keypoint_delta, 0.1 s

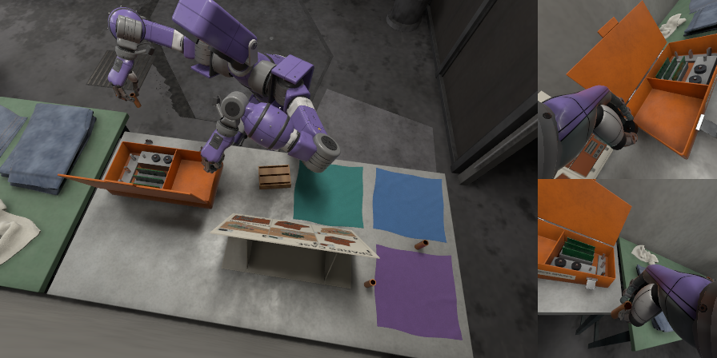R -489 773 741, 0 100 0, -60 0 -80, 11, tips 15 32 124, 23 58 125, 6 59 126, -10 43 56. L -167 802 476, 0 100 0, 63 0 77, 22, tips 15 -29 124, 24 -65 125, 6 -66 126, -10 -43 56. Base. Camera 955, 1 89 46, 100 -1 0

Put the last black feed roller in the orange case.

R502499499492501491506501510t501513496i499497499m500490495r500500500 L502500499490500489508500512t501481494i498508497m500509496r500500500 B496483487
